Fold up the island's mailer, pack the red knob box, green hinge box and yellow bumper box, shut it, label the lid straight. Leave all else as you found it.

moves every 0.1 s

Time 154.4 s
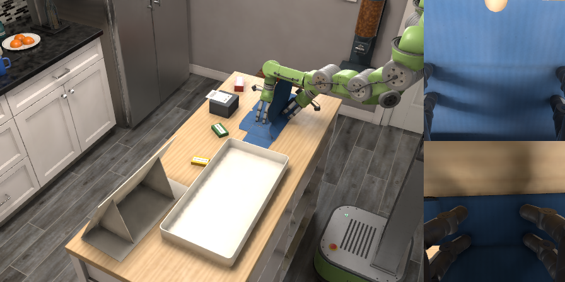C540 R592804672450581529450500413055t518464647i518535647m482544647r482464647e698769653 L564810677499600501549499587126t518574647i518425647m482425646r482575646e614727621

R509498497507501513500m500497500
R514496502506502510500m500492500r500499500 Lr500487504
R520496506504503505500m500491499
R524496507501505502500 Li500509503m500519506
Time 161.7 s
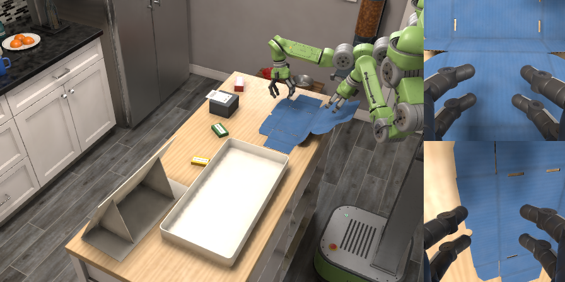C540 R584791688517596478583474451055t518464647i518535647m482536647r482464647e646732676 L632774640467593519550500587051t518536647i518469646m482469646r482531646e663745558

hold
hold
R499513501e499498500 L501514502500499500500e500511504
R496526503500499500500 L501527505
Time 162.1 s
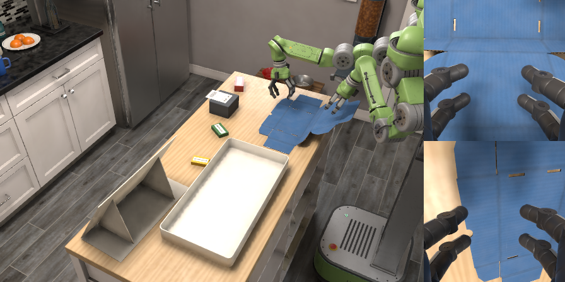C540 R584793689517596478584474451055t518464647i518535647m482536647r482464647e646732676 L632776641467593519549500587056t518536647i518464646m482464646r482536646e663746558

R495532504 L501528504500499500500
R494528504 L501521502
R497518502 L501519499
R501506500501500501500 L502517499
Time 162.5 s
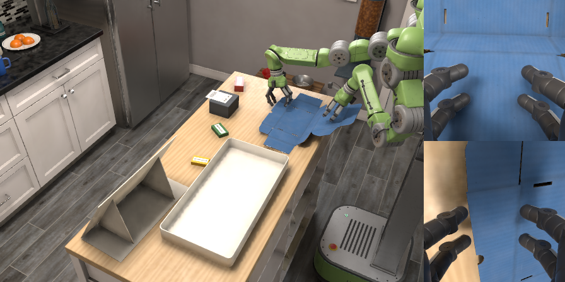C540 R581805690518596477584473452055t518464647i518535647m482536647r482464647e642729678 L632787642467593518548500588056t518536647i518464646m482464646r482536646e663751557

R508500496 L502510499
R514499492
R518499490
R517499491t500503500i500497500m500497500r500503500 L499498501499500499500
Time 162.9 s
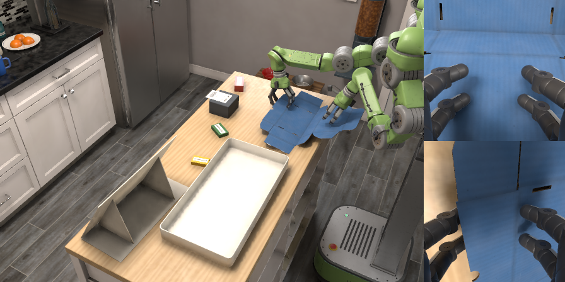C540 R586805688517596479584475452055t518464647i518535647m482536647r482464647e648737675 L633789642467593519548499587056t518536647i518464646m482464646r482536646e663752557

R511500494t500506500i500495500m500495500r500505500 L488489507497500496500
Rt500501500i500495500m500495500r500505500 L475480513495500492500
Rt500502500i500498500m500499500r500501500 L465484517495500490500
Rt500510497i500486497m500487497r500513497 L460496518495500490500
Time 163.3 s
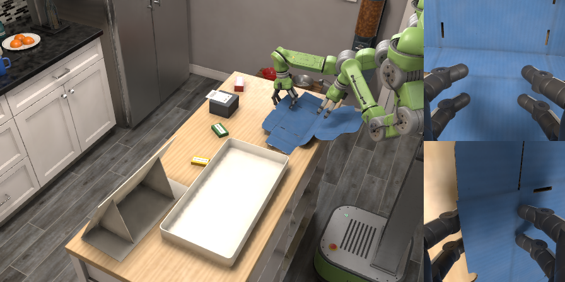C540 R588805686517596478584474452050t518467647i518533647m482532647r482468647e650739674 L624784646477596513549500587056t518536647i518464646m482464646r482536646e661749569

R501499500t500519494i500474492m500476492r500524492 L456508517495500492500
Rt500519494i500473491m500475492r500525492 L456516515496500493500
Rt500511497i500483495m500488497r500513496 L463527509495500491500
Rt500503501i500492499m500501503r500503501 L473537504495500490500
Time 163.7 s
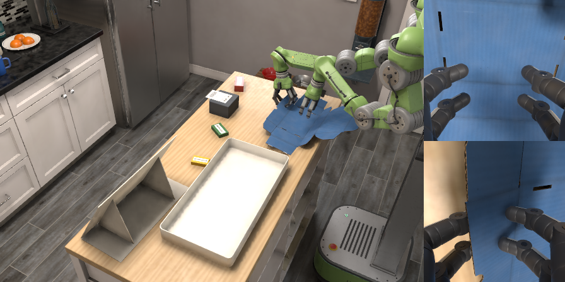C540 R588805686518596478584474452022t518482643i518519643m482511640r482485642e650739674 L606791652490599505548500587056t518536647i518464646m482464646r482536646e652747584

Rt500499502i500497501m500507504r500498502 L482542500494500490500
Rt500498502i500500501m500509504r500496502 L488542497495500491500
Rt500498500i500502501m500509502r500495501 L494533497497500494500
Rt500498501i500504502m500507502r500495501 L500523498
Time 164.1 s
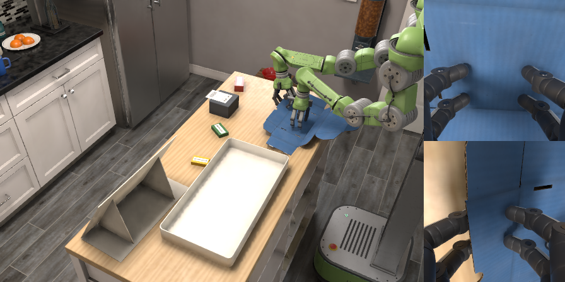C540 R588805686518596478584473452026t518477646i518519644m482519645r482480645e650739674 L600807652504600498548500588056t518536646i518464646m482464646r482536646e644749591

Rt500499500m500506501r500496500 L502518498
Rt500499500i500504501r500497500 L503520498
Rm500503501 L503516498
Ri500503500m500503501r500499500 L503514497i500501502
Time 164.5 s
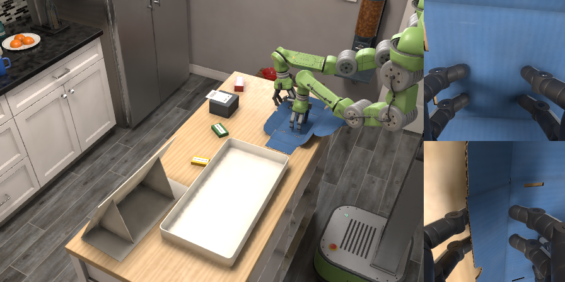C540 R589805686517596478584474452035t518473647i518524646m482525646r482473646e650739674 L600809652502600499548500587056t518535646i518463645m482464646r482535646e644750591

Rt500501500 Lm500500501
Lt500501501r500501501
hold
Rt500501500 Li500502502
R498499500m500501500 Li500502502r500502501
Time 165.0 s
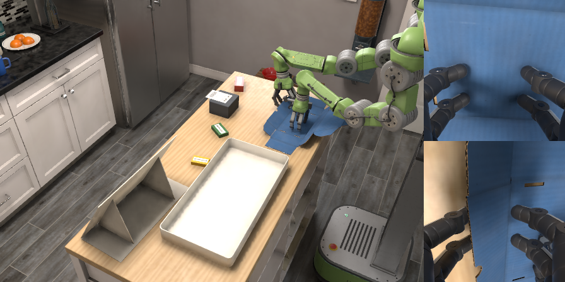C540 R589805686517596478584474452038t518472647i518526646m482527647r482472647e650739674 L600809652502600499548500588056t518535646i518463646m482464646r482535646e644750591

R497499501i500501501 Lt501502501
Rr500501500 Li500502502
hold
Li500502502r500502501
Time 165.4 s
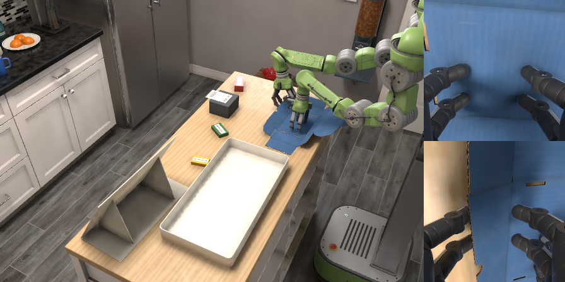C540 R588805686517596478584474452039t518472647i518527647m482527647r482471647e649739675 L600809652501600499548500588056t519536647i518463646m482464647r482535646e644750591

hold
R502499501499501501500
R512498504497503502500 Lr500503501
R521496505495505503500
R521490499494505502500 Li500502503
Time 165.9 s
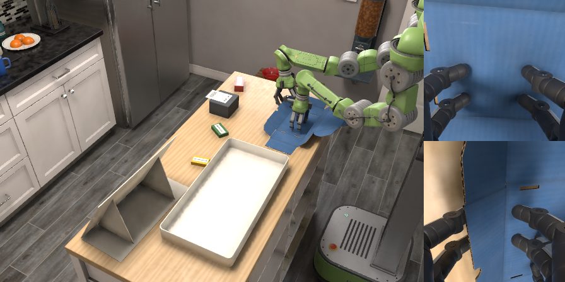C540 R592804687514596474583475450041t518470647i518527647m482527647r482470647e655743675 L600809652502600499548500588056t519536647i518464646m482465647r482536647e644750591

R516485489494503500500
R511484481494502499500
R509486477494502498500 Li500502502
R511488476494501498500
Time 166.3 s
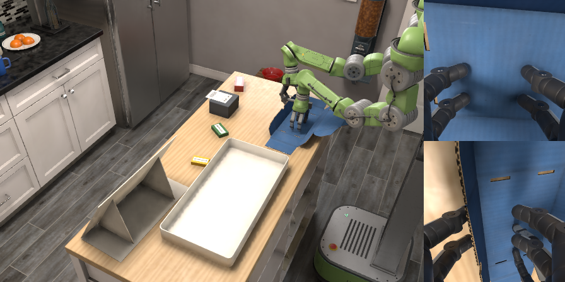C540 R597798681512594467581471449042t519469648i518527647m482527647r482469647e660745673 L600809652501600499548501588056t519536647i518463647m482464647r482535647e644750591

R512492479494501499500
R509497487 Lt500502501
R501500495
R492504501498500500500t500502499i500503500m500507502r500498500 Lr500503501
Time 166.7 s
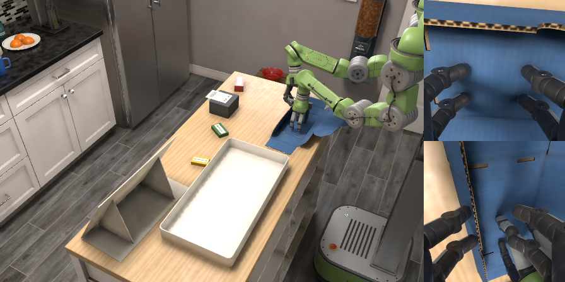C540 R600795676512592462581469449042t519469648i518527647m482523645r482473647e663746672 L600809652501600499548500588056t519536647i518464647m482464647r482536647e645750591

R485506505498501501500m500509502 Lt500502500
R488507506499501501500t500501499m500508501
hold
Rm500500499
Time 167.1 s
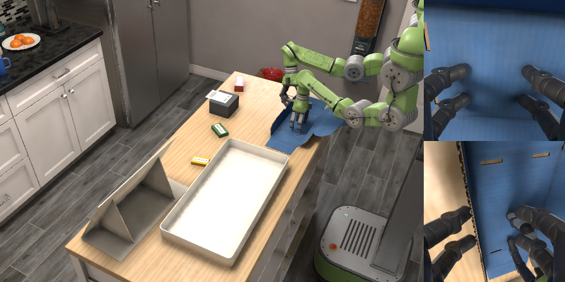C540 R596797678510591461581469450045t519469647i518529647m482532647r482470647e660745674 L600809652501600499548500588056t519536647i518464647m482464647r482536647e644750591

Lt499501500
R500500500t500503500m500498500 L500500500500500500500i500502501r500503500
hold
R500500500 L500501501
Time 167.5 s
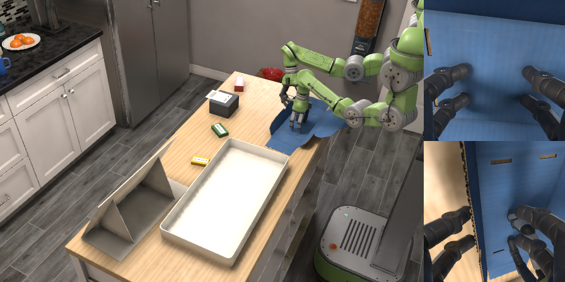C540 R595797678510591461580469449043t519471647i518530647m482531647r482470647e660746674 L600809653501600499548501588055t518537647i518466648m482464647r482538647e645750591

Rt499500500 Lt501499500i500499500r500499500
Rt500499500 Li500499500r500498500
R502500500 Li500498500
R501502502500499500500 Lr500498500
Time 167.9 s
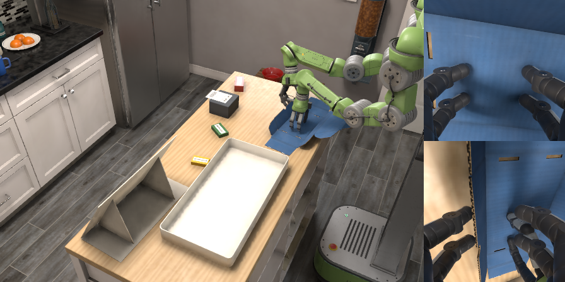C540 R596797678510591461580469449043t518471647i518530647m482530647r482469647e660746673 L600809653501600499548501588055t519536647i518466647m482464647r482537647e645750591

R500504504t500499500 Li500498500
R499504504
R497505504 Li500498500
R494509503500500501500r500502499
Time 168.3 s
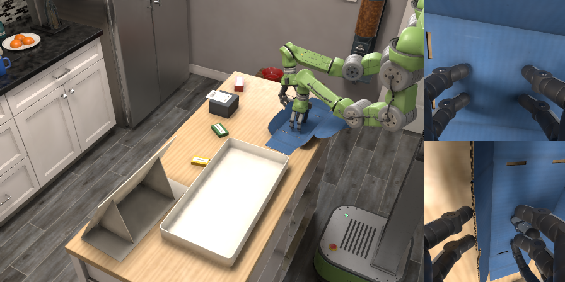C540 R595799680511591461581469450044t518470647i518530647m482530647r482469647e659745675 L600809653501600499548500588055t519536647i518465647m482464647r482536647e645750591

R490511502t500505500i500494500m500495500r500501500 Li500497500
R488512502499501501500 Li500497500
R490510502t500505500m500495500r500499500 Li500497500
Rt500505500i500494500m500495500 Li500498500
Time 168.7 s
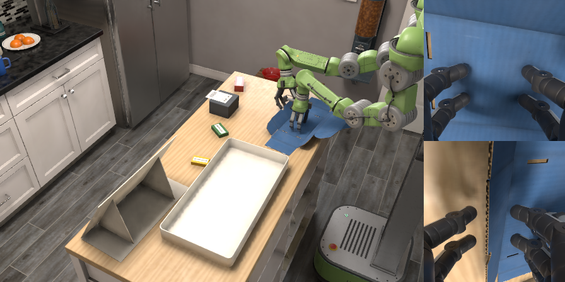C540 R590804681510591459581469450034t518475647i518524647m482526647r482470647e655744676 L600809653501600499548500588057t519536647i518464647m482464647r482536647e645750591

Rt500505500i500494500m500495500 Li500498500
Rt500505500i500494500m500495500 Lr500499500
Rt500505500i500494500m500495500
Rt500505500i500494500m500495500 Li500499499r500499499
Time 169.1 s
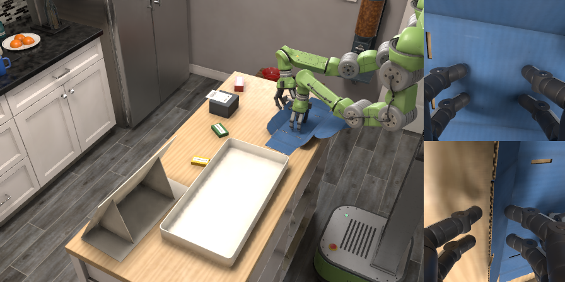C540 R590804681510591460581469450021t518481647i518518647m482520647r482470646e655744676 L600809653501600499548500588058t519536647i518463647m482464647r482536647e645750591

Rt500505500i500494500m500495500
Rt500505500i500494500m500495500 Li500500499
Rt500505500i500494499m500495500 Li500501501
Rt500505500i500499499m500495500 Lr500501501
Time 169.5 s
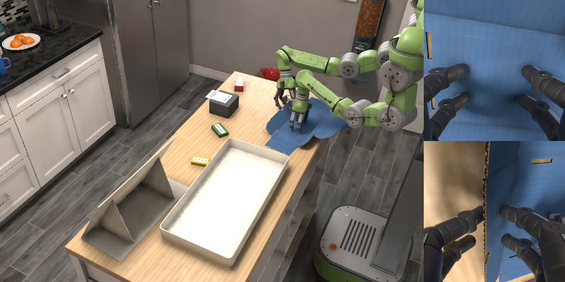C540 R590804681510591460581469450010t518487647i518512647m482515647r482470646e655744676 L600809653501600499548500588058t519536647i518463646m482464647r482535646e645750591

Rt500505500m500495500
Rt500505500m500494500 Lt499499499i500501500
Rt500505500m500494500 Li500501500
Rt500501500m500494500
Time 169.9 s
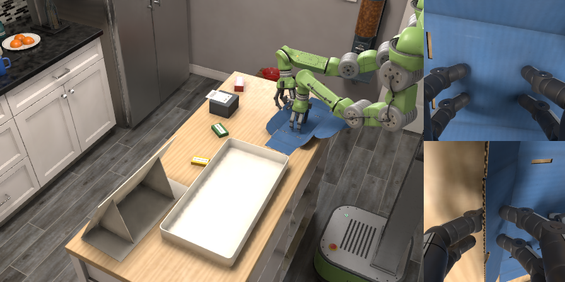C540 R590804681510591460581469450005t518493647i518513646m482508647r482470646e655744676 L600809652501600499548500588056t518535646i518463647m482464647r482536647e645750591

R502499499501500503500t500504498i500494498m500494497r500506499 Li500502500
R505498497504500508500t500512493i500480491m500483490r500520494 Lt501501501
R509498495506500513500t500521488i500469483m500473482r500532488
R510498494507500514500t500523486i500467480m500474482r500530487
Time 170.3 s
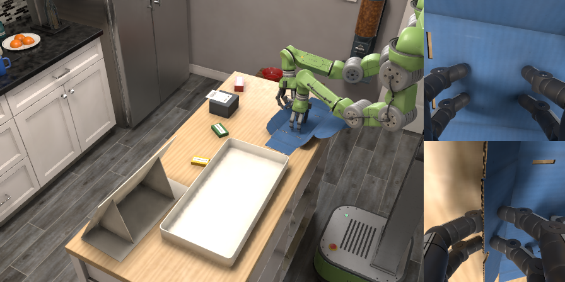C540 R591803680500593464583480449001t518494646i518510645m482501644r482483643e662750673 L600809652501600499548500588057t519536647i518464647m482464647r482536647e645750591

R509499495508500514500m500476484r500521491
R508502496508500515500i500469481r500519492
R508504496507500515500 L501497500
R507507497507501514500i500470482 L503490497
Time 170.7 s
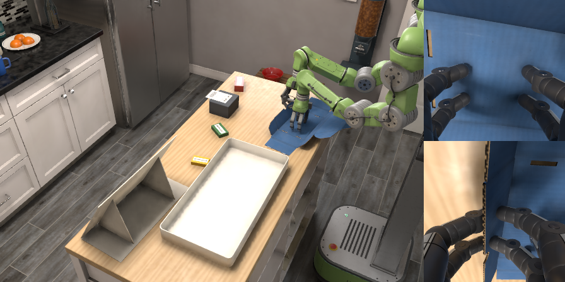C540 R594802679481595474585503448000t519494646i518509645m482501643r482484643e675759667 L600809652501600499548500588056t519536647i518465647m482464647r482536647e645750591

R506509498506501511500 L505484496
R504509499504500506500m500475483r500521490 L506483495i500499500
L505486496
R501510501500500501500
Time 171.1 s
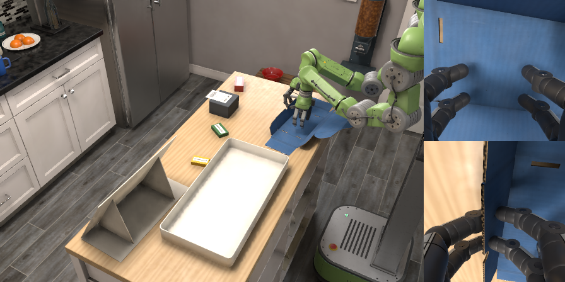C540 R595801678472594480585514448000t519494646i518509644m482500643r482484643e681762664 L603802650501600499548500588056t519536647i518464647m482464647r482536647e646748589

hold
hold
hold
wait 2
L498500501
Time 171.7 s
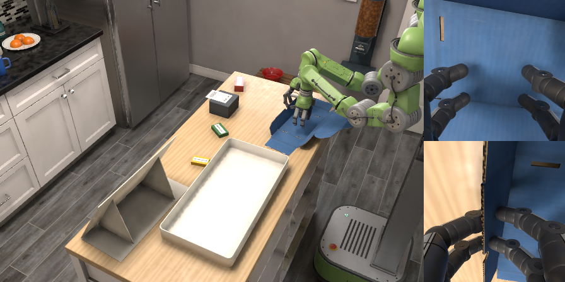C540 R595801678472594479584513448000t519494646i518509644m482500643r482484643e681762664 L603802650501600499548500588056t519536647i518464647m482464647r482536647e646748589

hold
hold
L499500501
hold
hold
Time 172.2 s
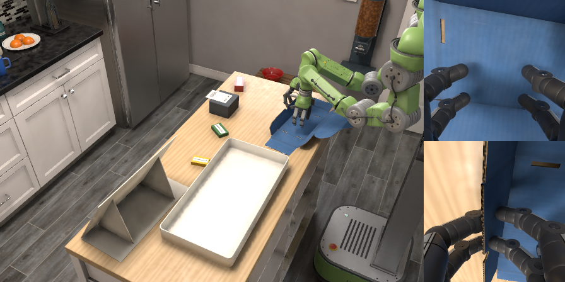C540 R595801678472594479584513448000t519494646i518509644m482500643r482484643e681762664 L602802650501600499548500588056t519536647i518464647m482464647r482536647e646748589

L503505498500503499500
L507514494499508499500
L508519492499510499500
L506518494500508499500
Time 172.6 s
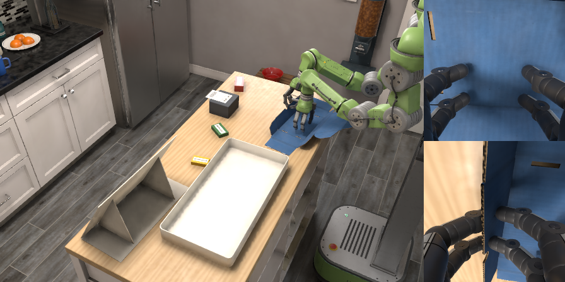C540 R595801678472594479584513448000t519494646i518509644m482500643r482484643e681762664 L605807648502600498557500582056t519536647i518464647m482464647r482536647e647750587

L503516497
L502516499
R502509500500501501500 L501514499
R504509499499503500500 L501514499499501499500
